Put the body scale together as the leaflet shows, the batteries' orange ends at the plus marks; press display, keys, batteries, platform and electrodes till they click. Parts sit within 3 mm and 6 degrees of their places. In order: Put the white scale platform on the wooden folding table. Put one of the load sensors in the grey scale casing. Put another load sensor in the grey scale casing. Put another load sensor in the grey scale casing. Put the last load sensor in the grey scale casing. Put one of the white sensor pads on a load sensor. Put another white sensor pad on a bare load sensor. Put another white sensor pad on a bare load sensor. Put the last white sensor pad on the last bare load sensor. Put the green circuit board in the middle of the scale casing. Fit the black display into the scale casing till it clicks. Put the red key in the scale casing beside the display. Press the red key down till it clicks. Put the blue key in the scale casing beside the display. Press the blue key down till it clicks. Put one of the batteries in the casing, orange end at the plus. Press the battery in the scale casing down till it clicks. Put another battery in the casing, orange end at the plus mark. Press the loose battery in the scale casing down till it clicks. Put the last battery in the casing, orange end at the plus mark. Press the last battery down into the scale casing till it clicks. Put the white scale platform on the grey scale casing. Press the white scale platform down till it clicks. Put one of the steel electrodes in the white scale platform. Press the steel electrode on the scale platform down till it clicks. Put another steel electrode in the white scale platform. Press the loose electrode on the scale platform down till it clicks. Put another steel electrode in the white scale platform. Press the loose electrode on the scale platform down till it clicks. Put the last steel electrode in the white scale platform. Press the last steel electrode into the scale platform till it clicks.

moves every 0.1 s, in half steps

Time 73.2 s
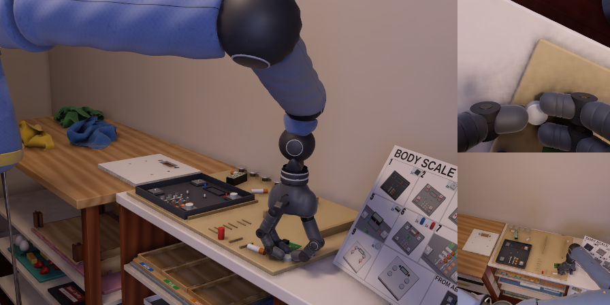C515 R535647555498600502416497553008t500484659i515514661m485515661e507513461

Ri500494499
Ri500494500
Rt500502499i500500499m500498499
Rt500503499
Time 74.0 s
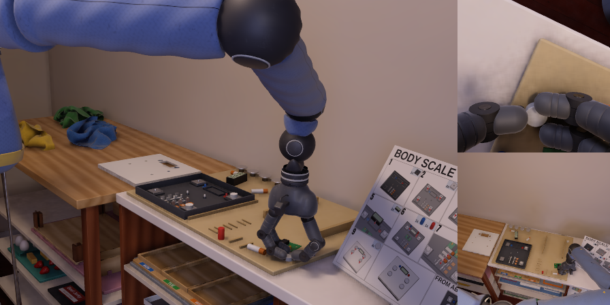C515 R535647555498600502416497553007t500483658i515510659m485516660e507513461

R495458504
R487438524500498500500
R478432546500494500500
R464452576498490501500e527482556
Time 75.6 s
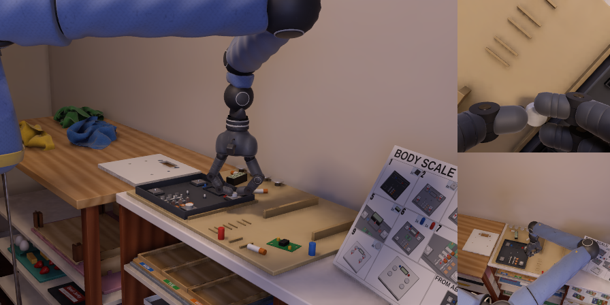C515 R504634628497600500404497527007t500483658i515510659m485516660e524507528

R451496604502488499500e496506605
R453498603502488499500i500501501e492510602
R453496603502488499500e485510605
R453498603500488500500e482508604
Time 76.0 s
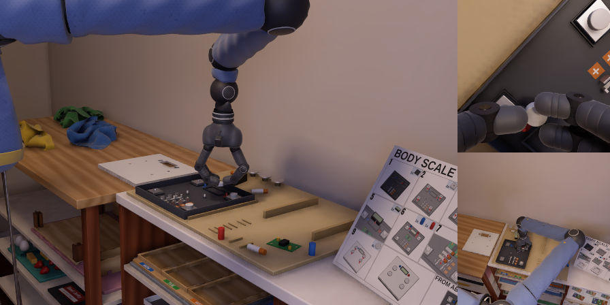C515 R495634651498600500402498518007t500483658i515510660m485516660e522507551

R451498604500488500500e477506607
R454492607502488499500
R451498604502488499500
R454498601502488499500
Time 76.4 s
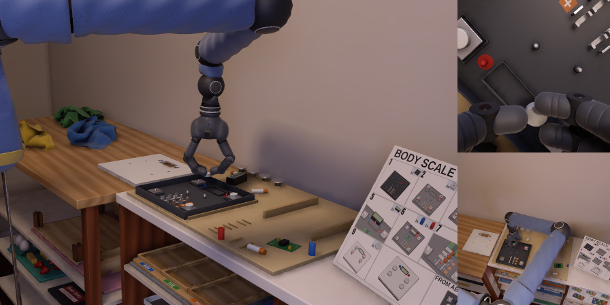C515 R486634670497600500401497511007t500483658i515510660m485516660e516508574

R456498597502488499500
R467508569
R479518539502496499500e482512540
R490514516e493508517
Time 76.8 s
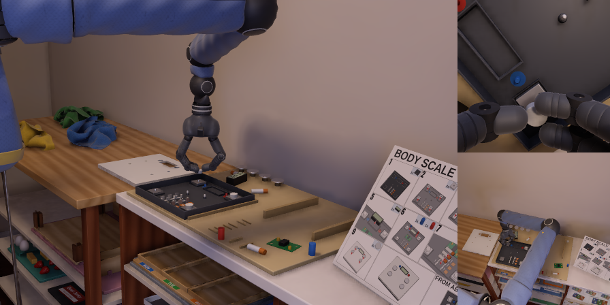C515 R480637686497600500400497504007t500483658i515510660m485516660e510510589

hold
hold
hold
R497514499
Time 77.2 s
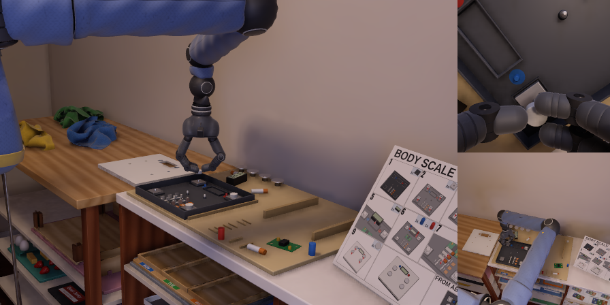C515 R480637686497600501400497504007t500483658i515510660m485516660e510511590

R497530499
R497532499
R497522499
R497510499t500501500m500499500
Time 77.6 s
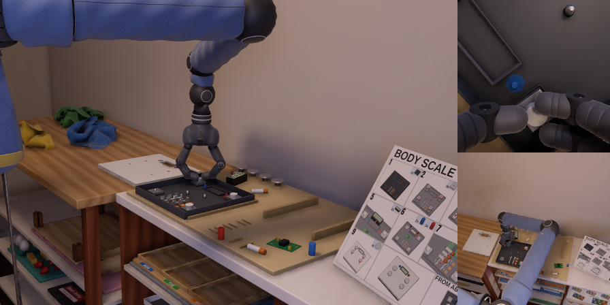C515 R480643686497600500400497504007t500483658i515510660m485516660e510515590

Rt500499500i500501500m500501500
Rt500497500i500502500m500502500
Rt500496500i500504500m500504500
Rt500496500i500506500m500504500
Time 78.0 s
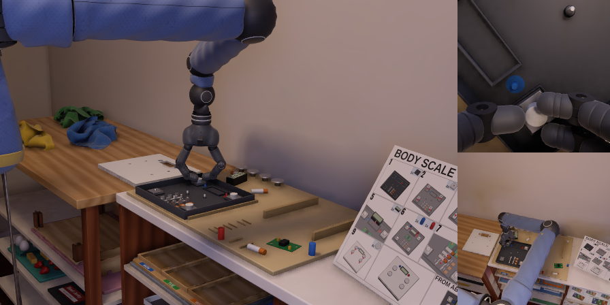C515 R480643686498600500400497504012t500480658i515513660m485519661e510515590

Rt500498500i500508500m500502500
Ri500506500
hold
hold
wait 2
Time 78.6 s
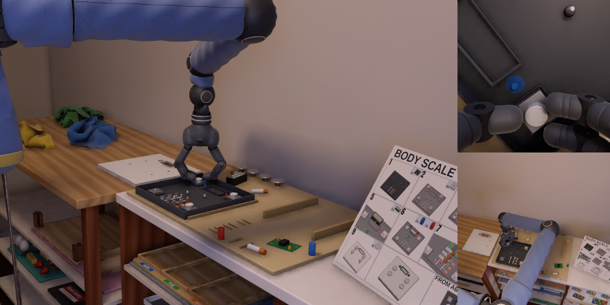C515 R480643686497600501400497504018t500479658i515519660m485520661e510515590

R501470497500498500500
R510446493500496500500t500499500i500502500m500501499
R539450474500486500500
R567476451499476498500e522472449
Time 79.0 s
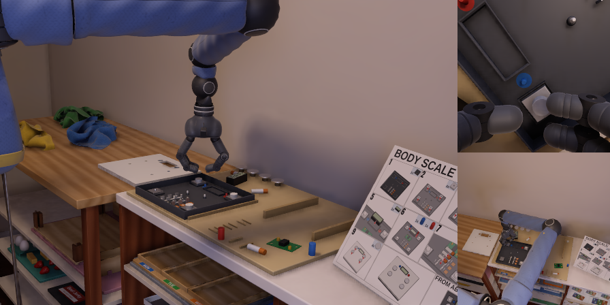C515 R483636684498600501400498500019t500478658i515521660m485521660e511510586

R586490440499470498500e526474439
R586494440500470500500e521480443
R587496442500470500500
R585498443499470498500
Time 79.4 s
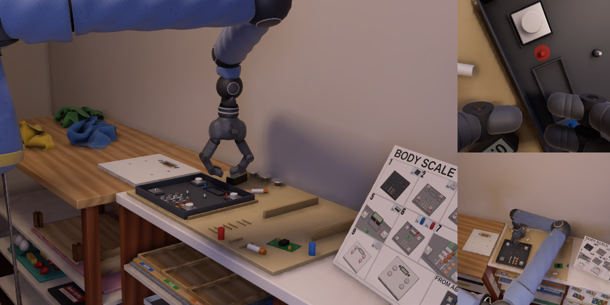C515 R502635671498600500403498477020t500478658i515521660m485521660e517504572

R585498441499470498500
R587496442499470498500
R591496440500470500500e512486452
R589496441500468500500e509482455
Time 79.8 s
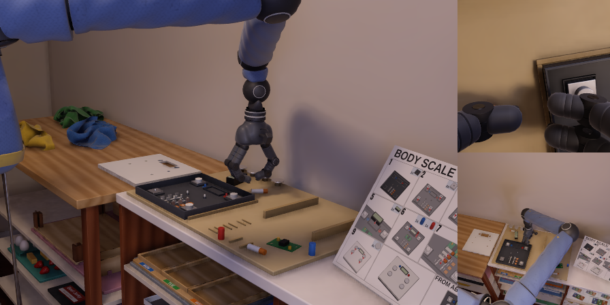C515 R521635658498600500410498456020t500478658i515521660m485521660e520501560

R585498441499470498500
R585498441499470498500
R589494441501470497500
R586496440499470498500
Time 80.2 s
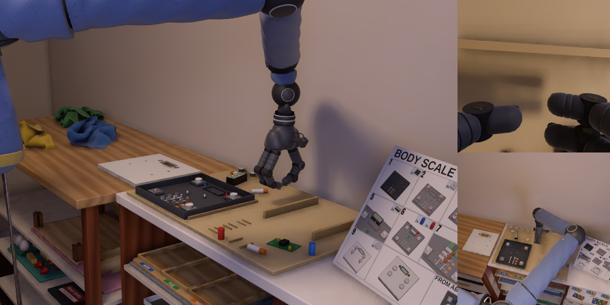C515 R540635645498600499422498437020t500478658i515521660m485521660e521498551

R585498441499470498500e503490474
R587498442499468498500e505506473
R585496443499470498500e507522468
R586496440499470498500e505516473
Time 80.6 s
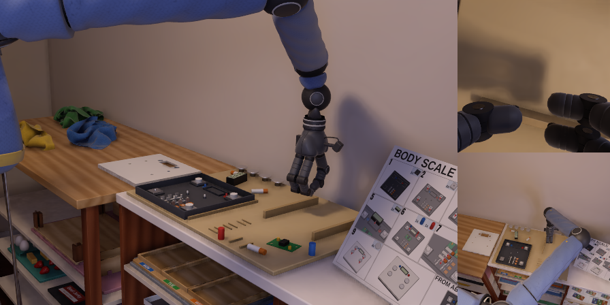C515 R559635633498600498439498421020t500478658i515521660m485521660e522498544

R586496440499470498500e504518480
R587496442499468498500e504524485
R587498442499470498500e504528489
R586496440499470498500e504532489
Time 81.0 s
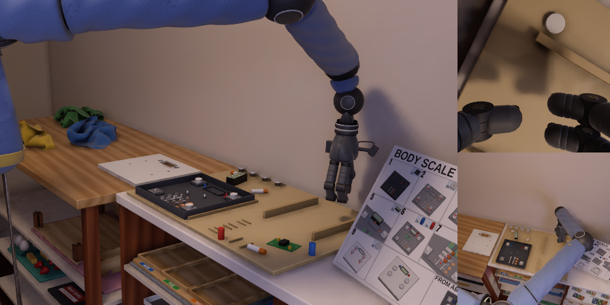C515 R578635620499600498458498409020t500478658i515521660m485521660e523501539

R585496441499470498500
R577500444499472498500
R556506464499480498500
R529516481499488498500e502534517
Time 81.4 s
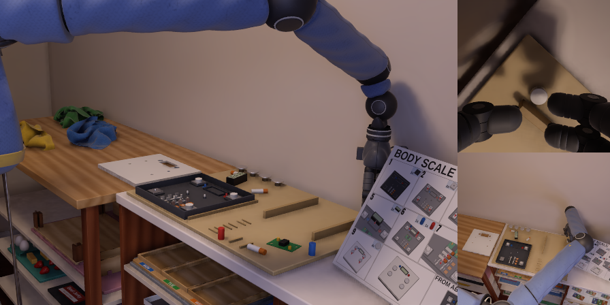C515 R594636609499600498476498403020t500478658i515521660m485521660e523505539

R508512494
hold
hold
hold
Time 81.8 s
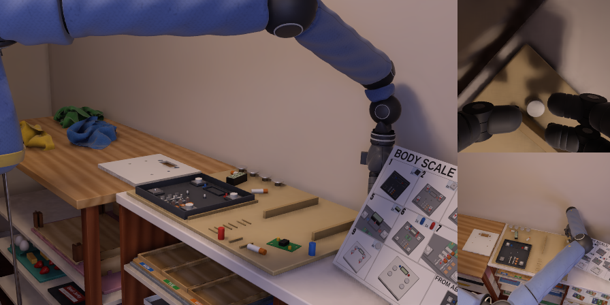C515 R596638608499600498479498402020t500478658i515521660m485521660e524507539

hold
hold
R492504497497518490500
R488512495495532480500
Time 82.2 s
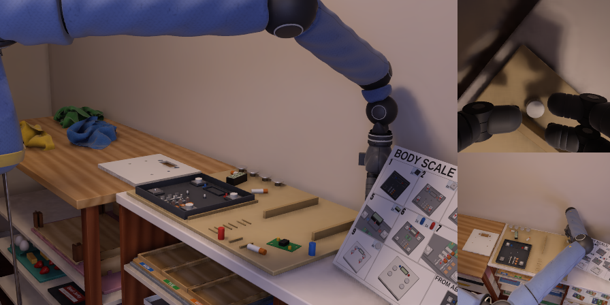C515 R596638607502600497474497404020t500478658i515521660m485521660e524507537

R488524495495526485500
R493532499498514492500
R496532502
R498524501t500504500i500496500m500496500
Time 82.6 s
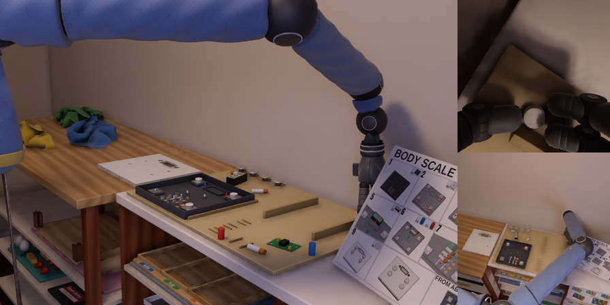C515 R595645607509599494462498408020t500478658i515521660m485521660e524511536

R497510499t500505500i500495500
Ri500495500m500496500
Rt500503500i500495500m500495500
R496496500t500498500i500495500m500500501
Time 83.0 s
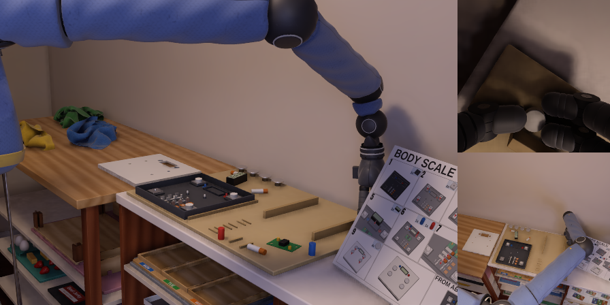C515 R595647607509599494462498408011t500482659i515515660m485518661e524512536

Ri500495500
Ri500495500m500501499
Ri500495500
R497496499i500495500
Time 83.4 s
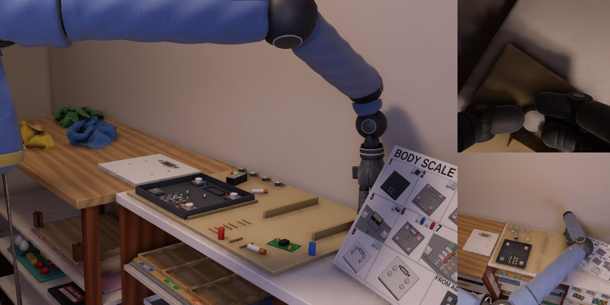C515 R595647607509599494462498408011t500480658i515509660m485518660e524512536

Rt500502499i500500499m500498499
Rt500504500i500498500m500497500
Rt500506500m500495500
Rt500500501i500500501m500500501
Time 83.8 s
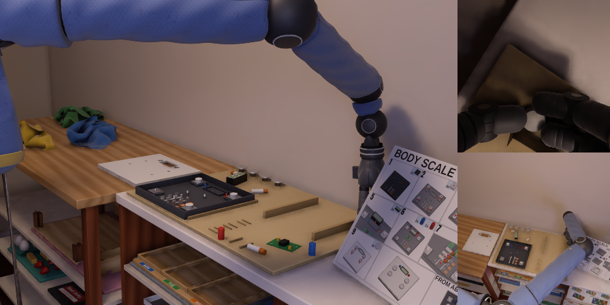C515 R595647607509599494462498408007t500483659i515507660m485518661e524512536

Rt500501499i500500499m500498499
Rm500498498
Rt500503498i500498499m500496498
Rt500503499
hold
Rm500497499
R497494499
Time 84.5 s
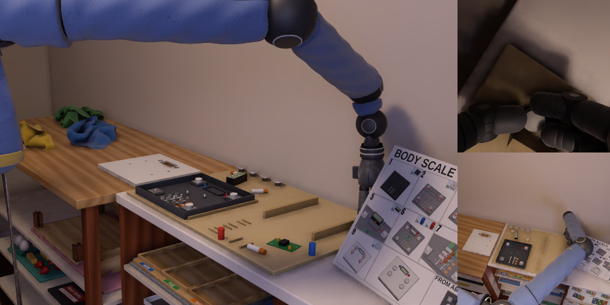C515 R595647607509599494462498408006t500482659i515506659m485518660e524512536

R497480499
R496458500
R488428503
R475410508
